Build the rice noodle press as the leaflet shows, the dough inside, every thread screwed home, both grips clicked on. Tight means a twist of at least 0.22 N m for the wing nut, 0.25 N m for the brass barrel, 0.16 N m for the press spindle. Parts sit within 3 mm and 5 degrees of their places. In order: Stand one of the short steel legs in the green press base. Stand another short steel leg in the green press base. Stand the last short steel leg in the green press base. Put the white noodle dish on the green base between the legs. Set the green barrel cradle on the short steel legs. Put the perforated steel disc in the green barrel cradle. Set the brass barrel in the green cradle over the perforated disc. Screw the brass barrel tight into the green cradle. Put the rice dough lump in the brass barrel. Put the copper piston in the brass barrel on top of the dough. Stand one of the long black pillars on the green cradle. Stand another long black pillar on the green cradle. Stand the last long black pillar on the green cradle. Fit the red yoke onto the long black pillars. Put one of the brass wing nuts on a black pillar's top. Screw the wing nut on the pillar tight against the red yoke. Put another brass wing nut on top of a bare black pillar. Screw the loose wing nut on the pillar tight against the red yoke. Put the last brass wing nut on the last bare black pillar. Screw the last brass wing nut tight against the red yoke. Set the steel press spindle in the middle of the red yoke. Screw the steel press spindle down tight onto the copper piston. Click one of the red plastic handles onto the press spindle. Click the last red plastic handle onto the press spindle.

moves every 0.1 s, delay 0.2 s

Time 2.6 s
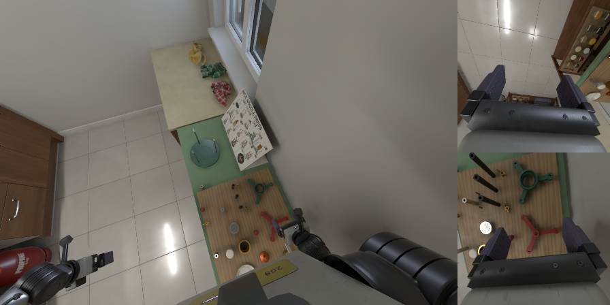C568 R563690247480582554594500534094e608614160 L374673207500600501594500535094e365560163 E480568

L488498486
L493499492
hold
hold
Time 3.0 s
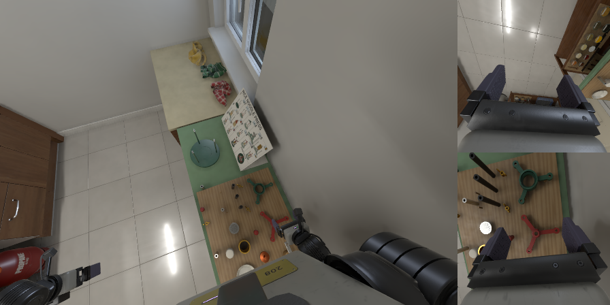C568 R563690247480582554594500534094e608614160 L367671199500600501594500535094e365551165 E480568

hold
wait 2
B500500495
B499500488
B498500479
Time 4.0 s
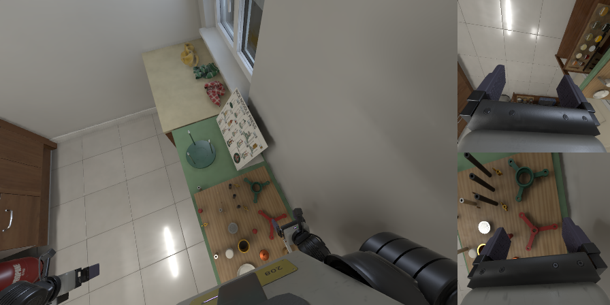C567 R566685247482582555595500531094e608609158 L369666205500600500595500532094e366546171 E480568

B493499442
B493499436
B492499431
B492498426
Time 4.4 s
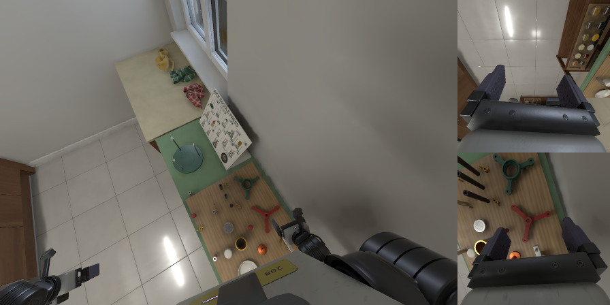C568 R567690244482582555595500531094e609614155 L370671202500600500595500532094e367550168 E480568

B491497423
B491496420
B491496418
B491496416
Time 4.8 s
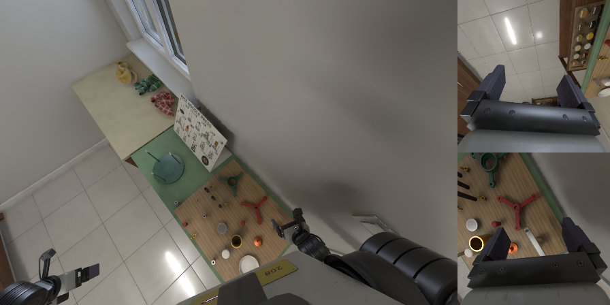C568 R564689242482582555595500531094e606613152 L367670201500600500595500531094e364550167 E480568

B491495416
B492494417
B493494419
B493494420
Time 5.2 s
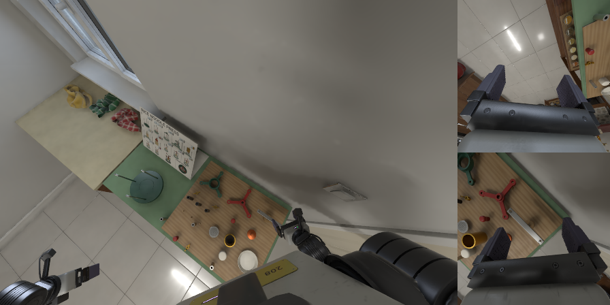C569 R564691242482582555595500530094e606615153 L367672202500600500595500531094e364552168 E480568

B494493424
B495493427
B495494432
B495495437
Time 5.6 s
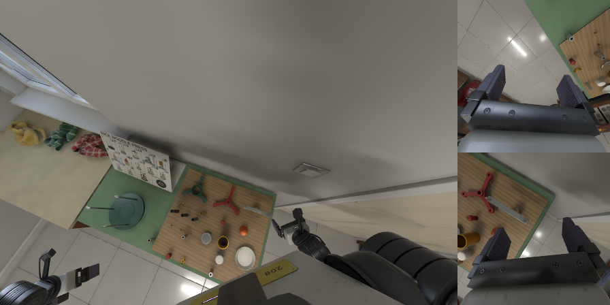C567 R562691242482582554595500532094e606615154 L366672200500600500595500532094e363552166 E480568

B497495443
B498495450
B498496457
B498497464
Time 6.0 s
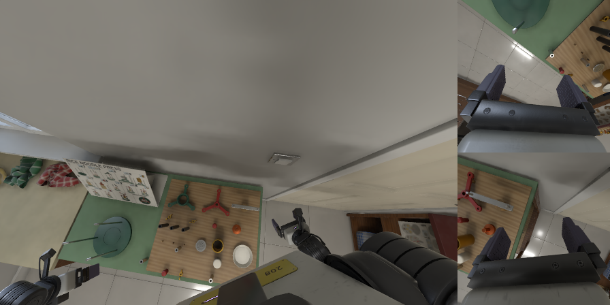C568 R564691246482582554595500531094e606615158 L367673204500600500595500532094e364552171 E480568

B499497472
B500498480
B499499489
hold
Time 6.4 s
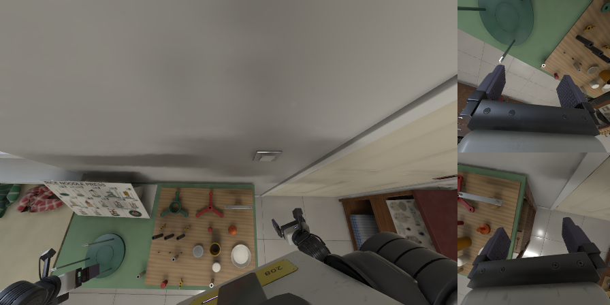C568 R563690246481582554594500533094e607614158 L367672200500600500594500534094e365551166 E480568

hold
hold
hold
hold
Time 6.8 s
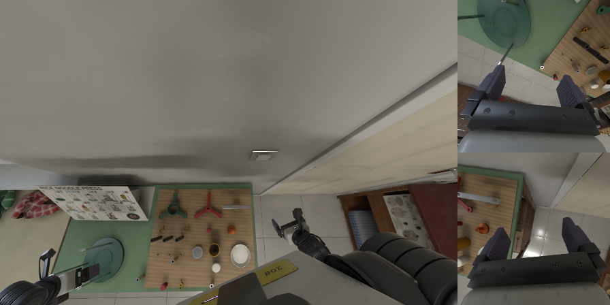C568 R560690247480582554594500535094e605614160 L364672198500600500594500535094e363551164 E480568

hold
R501500498497500499500
R502501494494500498500
R503502491490500496500
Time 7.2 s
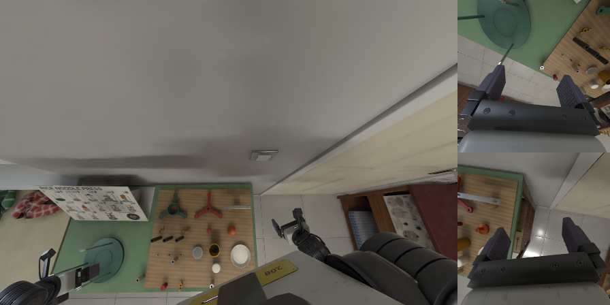C568 R560690247480582554594500535094e605614159 L364672198500600500594500535094e363551164 E480568

R504503488487500495500
R504502487485500495500
R505502487484500494500
R506502486484500494500
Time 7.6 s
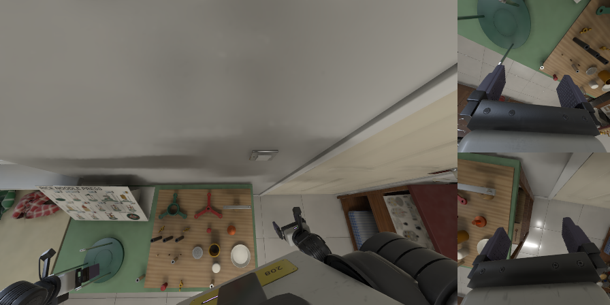C568 R561691243485589542594500534094e608615161 L364672198500600500594500535094e363551164 E480568

R505502486484500494500
R505502487485500495500
R504502489487500496500
R504501490489500496500
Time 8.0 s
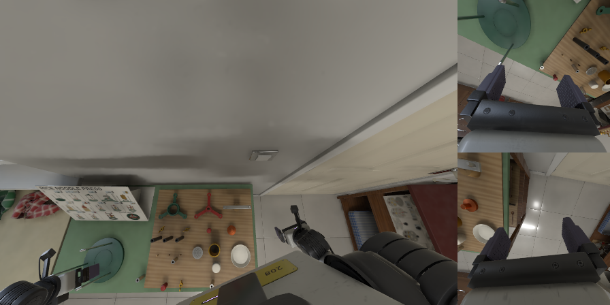C568 R563692237493598520594500535094e610617165 L364672198500600500594500535094e363551164 E480568

R503500492491500497500
R501500495494500498500
R501501497496500498500
hold
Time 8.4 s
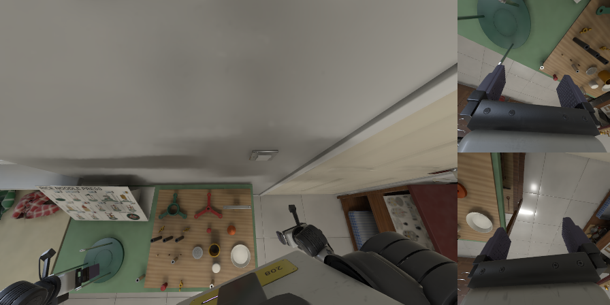C568 R565692233498600504594500535094e610620168 L364672198500600500594500535094e363551164 E480568

hold
hold
E508500
E531500
E563500
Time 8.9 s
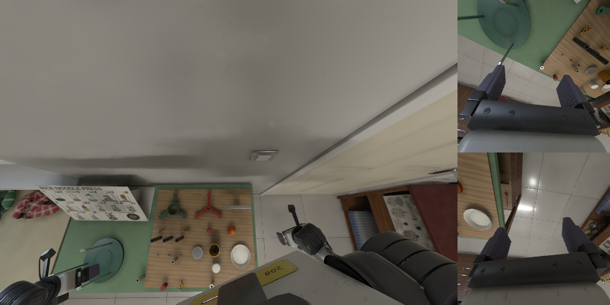C568 R565693232500600500594500535094e610621168 L364672198500600500594500535094e363551164 E480568

E596500
E619500
E627500
E618500
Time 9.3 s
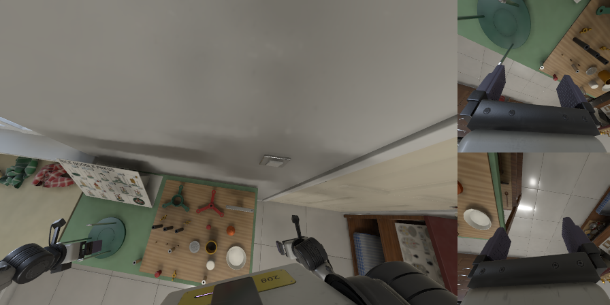C568 R566693221500600500598500519094e600621151 L362672220500600500598500520094e356551187 E492568

E593500
E558500
hold
hold
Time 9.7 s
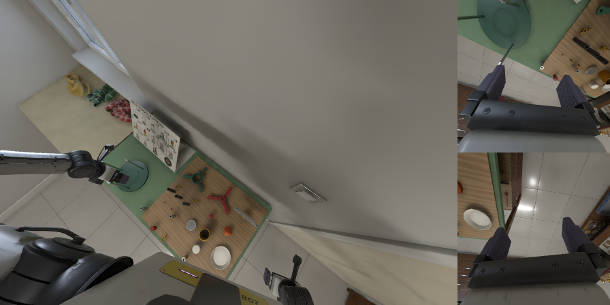C568 R549694191500600500594500467094e544622114 L373673293500600500595500468094e350552267 E522568

hold
hold
hold
hold
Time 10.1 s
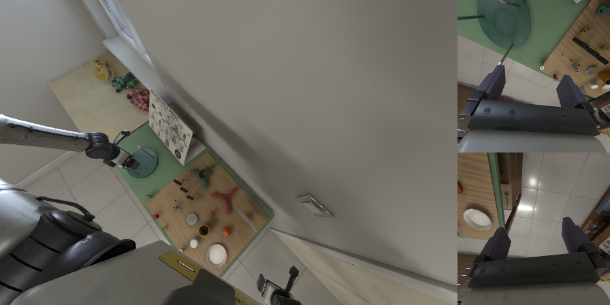C568 R543692181500600500589500453094e526621105 L383671308500600500589500454094e357550286 E527568

B500500501
B500500511
B500500527
B500499539
B500499538
B500500524
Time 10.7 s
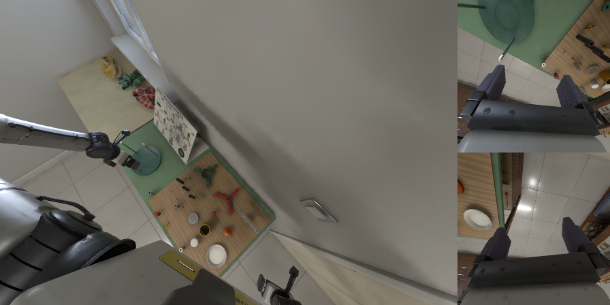C567 R542689183500600500590500456094e526618106 L379668304500600500590500457094e354547284 E527568

hold
hold
hold
hold
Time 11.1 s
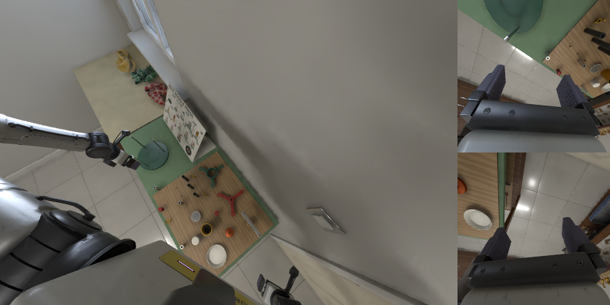C568 R547692184500600500589500455094e531621107 L386671308500600500589500455094e360551286 E527568

hold
L500501499500500500460
L503508495500500500460
L505518489500499500460
L508529482
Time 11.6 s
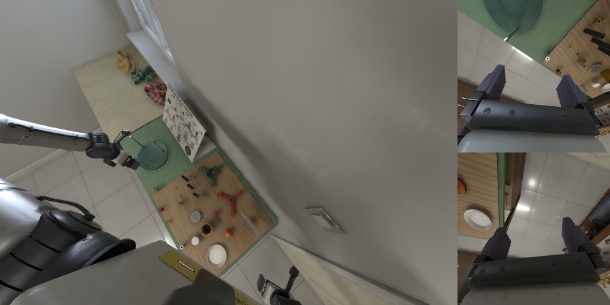C568 R547692184500600500589500455094e531621107 L386671308500600500589500455094e360551286 E527568

L510537477500499500500
L512541475500498500460
L513543474500498500460
L511544475500498501500
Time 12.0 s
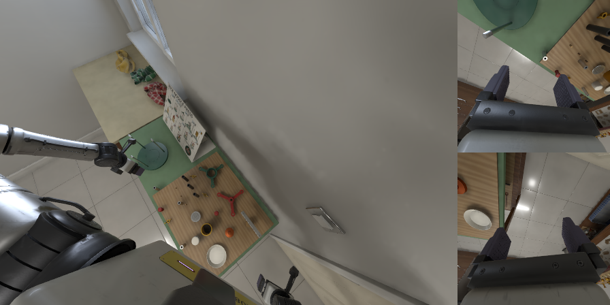C568 R547692184500600500589500455094e531621107 L389683301500600500590500456076e357563283 E527568

L510545477
L508544482500498500500
L506542486
L504536491500499500500
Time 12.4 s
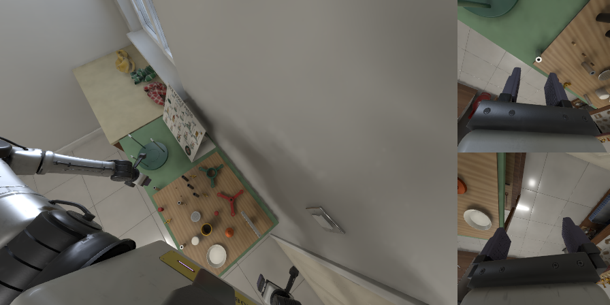C568 R547692184500600500589500455094e531621107 L394702290500600500591500459040e356584278 E527568

L503529494
L502520497501499500500
L501512498
hold
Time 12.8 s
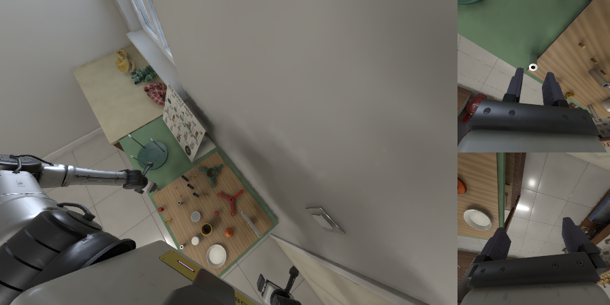C568 R547692184500600500589500455094e531621107 L396718286500600499592500460036e358600273 E527568

L500501500
hold
hold
hold
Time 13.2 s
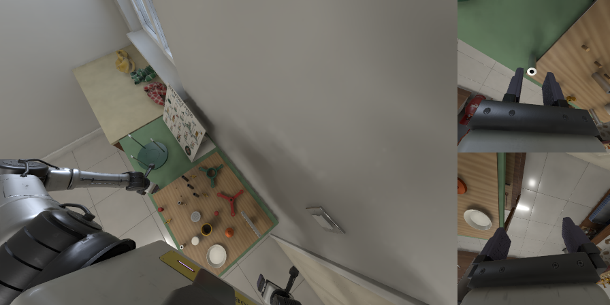C568 R547692184500600500589500455094e531621107 L396721285500600500592500461036e359603271 E527568

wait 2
L499508502
L498517503499500500500
L499522502
L499521501
L500517500
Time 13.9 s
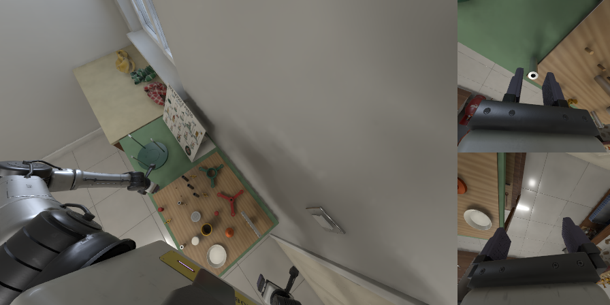C568 R547692184500600500589500455094e531621107 L396725286500600500592500461036e360606271 E527568

L500511500
L500505500
hold
hold
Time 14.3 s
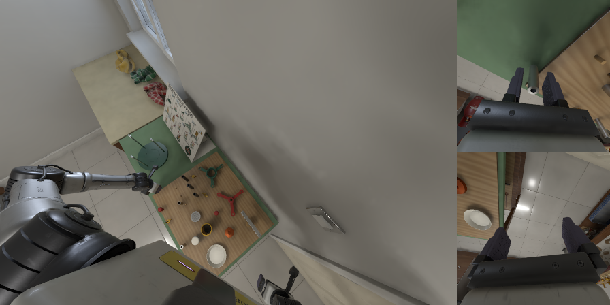C568 R547692184500600500589500455094e531621107 L396732286500600499592500461036e363613270 E527568

L500500500500500500478
hold
hold
hold
hold
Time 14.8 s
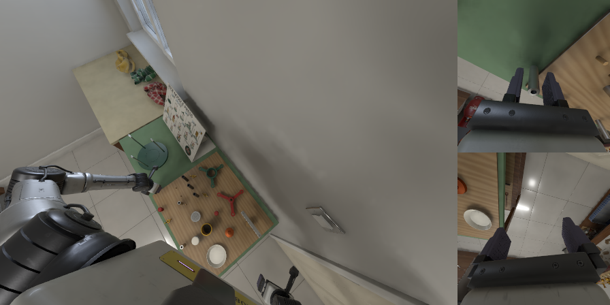C568 R547692184500600500589500455094e531621107 L395732286500600499592500461035e363613269 E527568

hold
hold
hold
L500489500
L500477500500499500500
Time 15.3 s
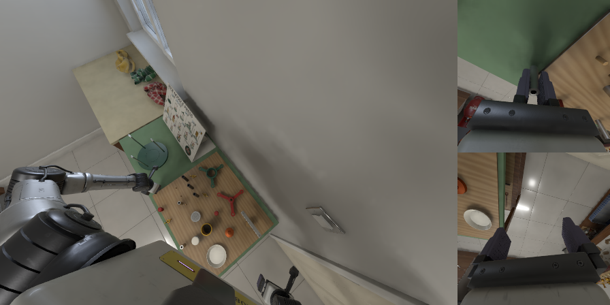C568 R547692184500600500589500455094e531621107 L395732286500600499592500461017e363613269 E527568

L499464503500495501500
L499455505500491501500
L500450510500488500500
L500451516500484500500
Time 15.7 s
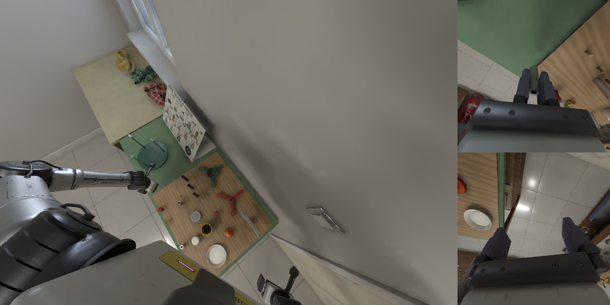C568 R547692184500600500589500455094e531621107 L396721287499600500594500466017e360605271 E527568

L500457527500482500500
L500463536500482500500
L500468543500483499500
L500472546500483500500
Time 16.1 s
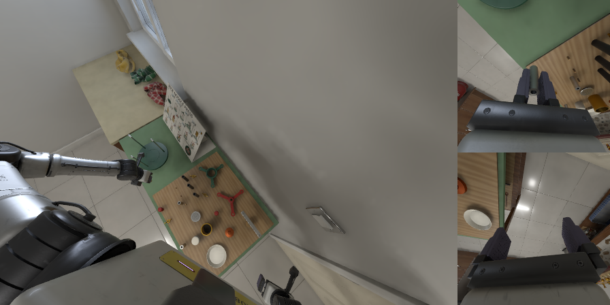C568 R547692184500600500589500455094e531621107 L395701295499600500599501488017e356587277 E527568

L500474548500483500500
L501475547500483500500
L500475547501483500500
L500475547501484500500
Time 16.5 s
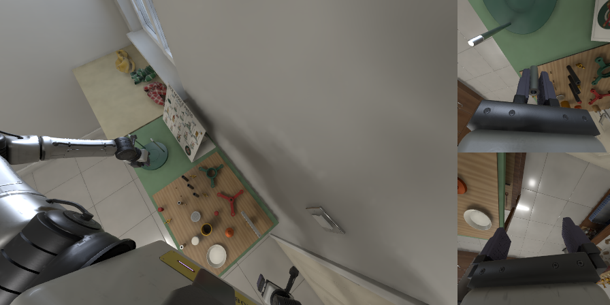C568 R547692184500600500589500455094e531621107 L395689315500600499599500514017e357580281 E527568

L500477545500485500500
L500480542500485500500
L500485536500487500500
L500489529500490500500
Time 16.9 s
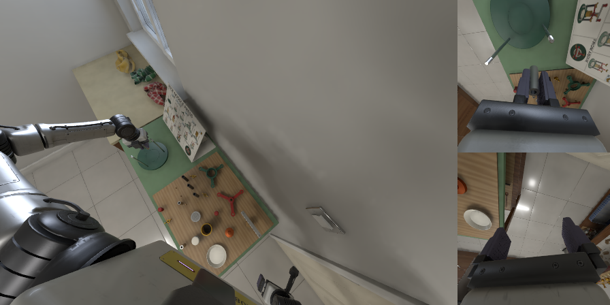C568 R547692184500600500589500455094e531621107 L395679335500600500593500537017e358580283 E527568

L501494520500494500500
L500496513501496501500
hold
hold
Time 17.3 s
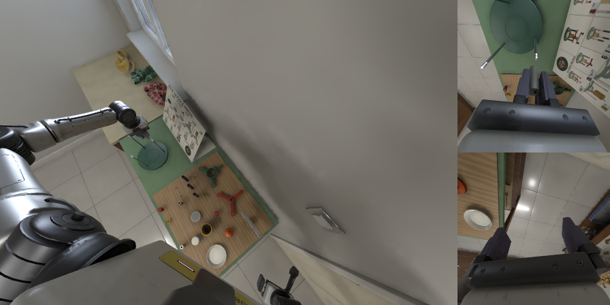C568 R547692184500600500589500455094e531621107 L395675346500600499587500549017e360587285 E527568

L500500500
hold
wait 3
L500508501
L500515502500500499500
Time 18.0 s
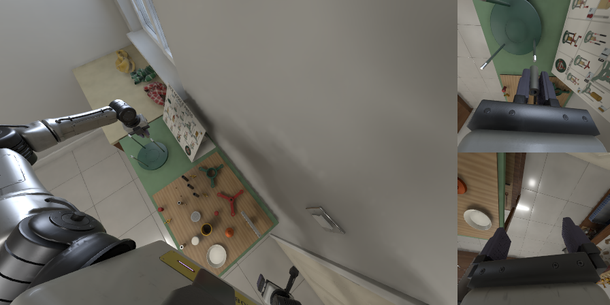C568 R547692184500600500589500455094e531621107 L395674347499600500587501550017e360587285 E527568

L501517501
L501513501
L500512501
L500513501
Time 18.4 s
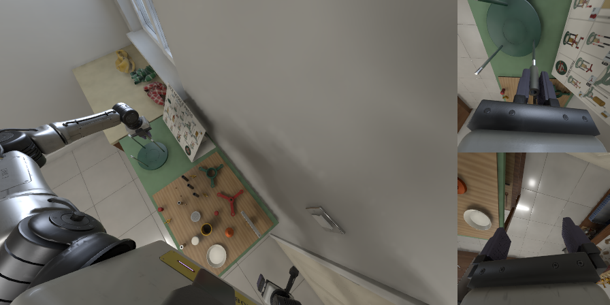C568 R547692184500600500589500455094e531621107 L395680347500600500587500550017e362592285 E527568

L500518500501500501500
L499522501504500503500
L499523501511500507500
L498520502518500510500
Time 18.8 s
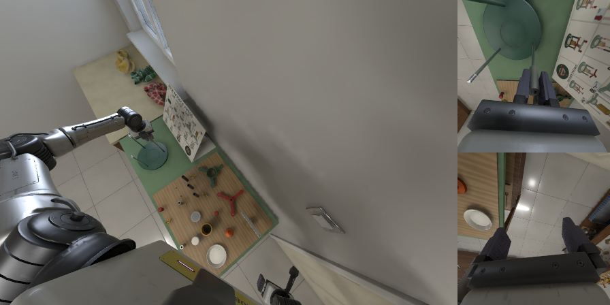C568 R547692184500600500589500455094e531621107 L395687348499600501587500550017e364597285 E527568

L498515502522500512500
L498513503523500513500
L499512503523500513500
L499512503523500513500
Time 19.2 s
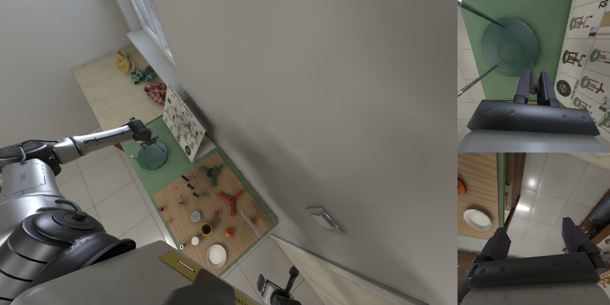C568 R547692184500600500589500455094e531621107 L395695348484595527586500550016e364602283 E527568

L499513503523501513500
L499516503522501513500e513532486
L499527502517500510500e519536488
L500539502511500506500e525539490
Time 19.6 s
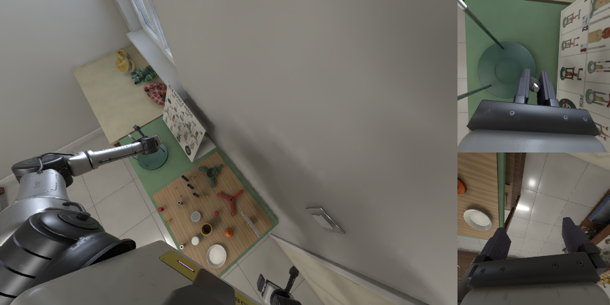C568 R547692184500600500589500455094e531621107 L394701349468577556587500550016e367612277 E527568

L500543501e527536492
L500538501e526528495
L500530501e522520498
L500522501e517515500
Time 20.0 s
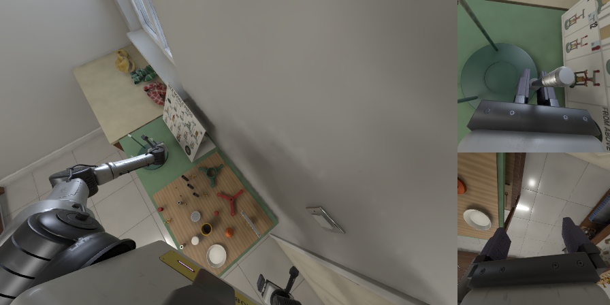C568 R547692183500600500589500455094e531621107 L394717350462566565587500550016e376627273 E527568

L500515500e512510500
L500510500e508506500
L501505500500500500500
hold
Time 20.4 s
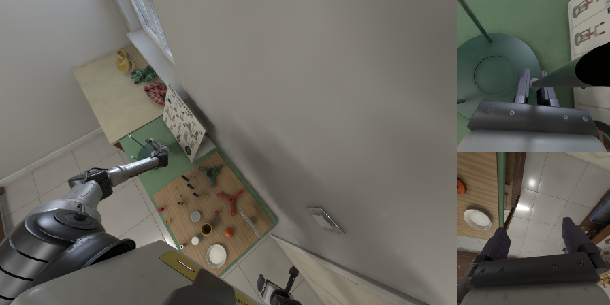C568 R547692184500600500589500455094e531621108 L394726350462566565587500550016e384635272 E527568

hold
hold
L500501500500500500517
hold
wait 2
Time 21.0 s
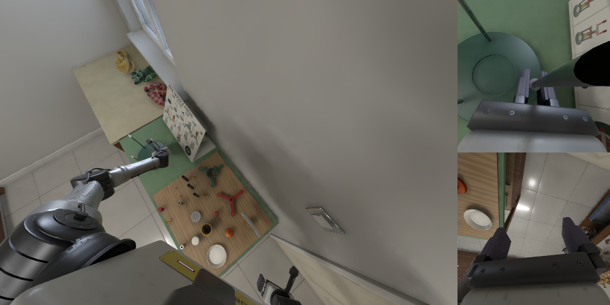C568 R547692184500600500589500455094e531621107 L394727350462565565587500550016e385635272 E527568

hold
hold
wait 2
L502489497
L504476493
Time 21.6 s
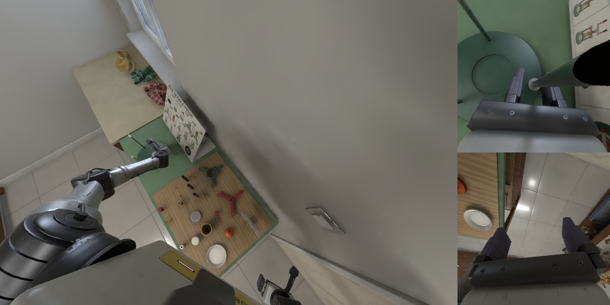C568 R547692184500600500589500455094e531621107 L394727350462566565587500550033e385636272 E527568

L505463489
L507455486497500499500e467467501
L508452485488500493500e464454510
L507453486478500488500e466443518
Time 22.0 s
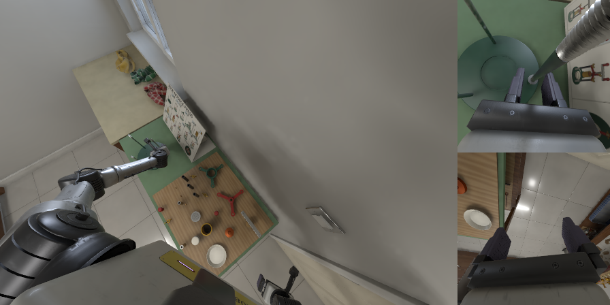C568 R547692184500600500589500455094e531621107 L396718347462566565587500550033e378630271 E527568

L507459488473500485500
L507465488471500483500
L509469485470500482500
L510469481469500483500
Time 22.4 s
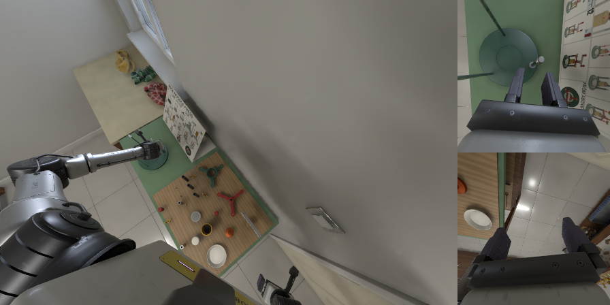C568 R547692184500600500589500455094e531621107 L399699341474585545587500550033e364608277 E527568

L515479473474500485503e494479503
L520498463484500491500
L522516453493501496500
L523523452
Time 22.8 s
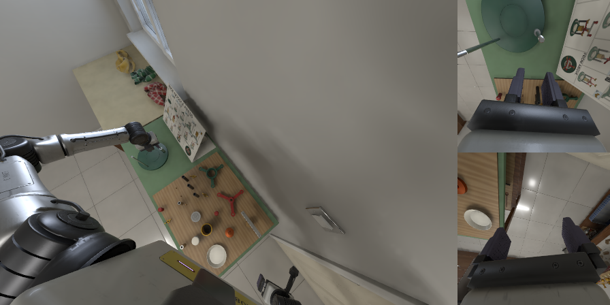C568 R547693184500600500589500455094e531621107 L404687332496600507587500550033e360592282 E527568

L522524453
L522524453500501500500
L522524453
L522524454500501500500
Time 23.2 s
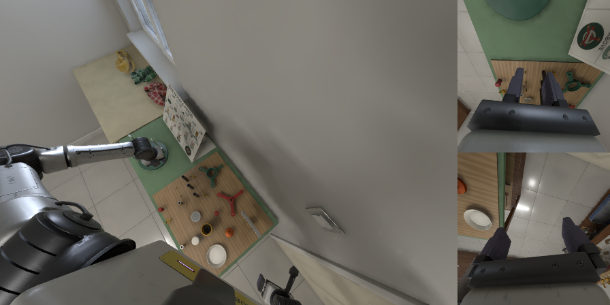C568 R547693184500600500589500455094e531621108 L413695313500600501587500549036e360598277 E527568

L522524453
L522523453500501500500
L521523454
L520522456500501500500
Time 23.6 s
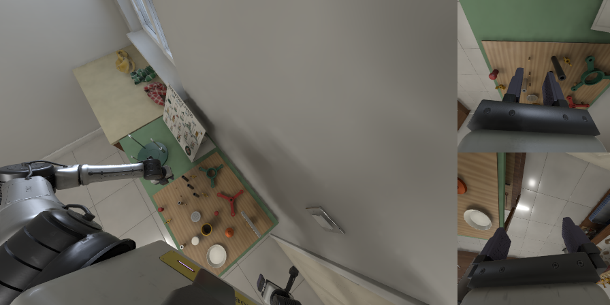C568 R547693184500600500589500455094e531621108 L423705292500600501588500547036e362610270 E527568

L519520460
L516517468500501500500
L511513476
L507508484
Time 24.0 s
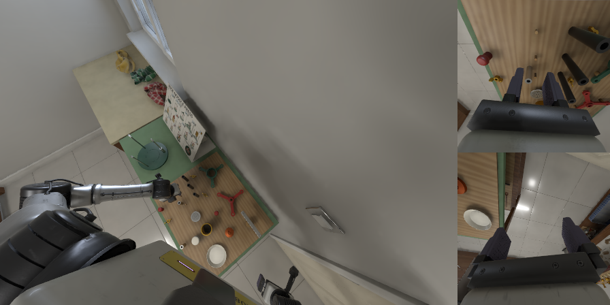C568 R547692183500600500589500455094e531621108 L432715274500600501589500546036e366622259 E527568

L504504491
L502502496
hold
hold
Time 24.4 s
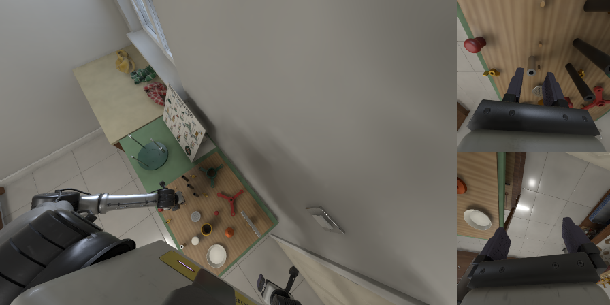C568 R547692184500600500589500455094e531621108 L436719266500600501589500546036e369627254 E527568

hold
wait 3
L498508499499500499500
L496517499
L498521499
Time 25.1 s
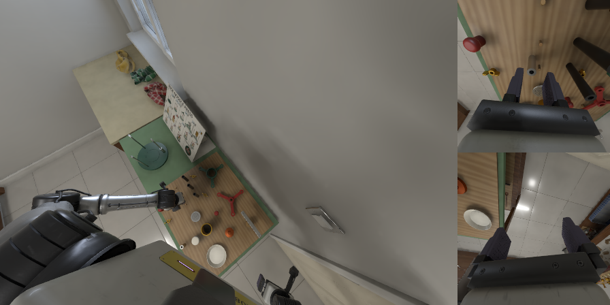C568 R547692184500600500589500455094e531621107 L436719266500600500589500546036e369628253 E527568

L500521499500501500500
L500517499
L500511500
L500505501
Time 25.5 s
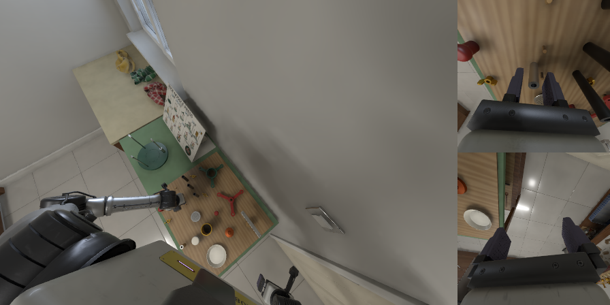C568 R547692184500600500589500455094e531621107 L435728265500600500589500545036e371631252 E527568

hold
hold
L500500500500500500478
hold
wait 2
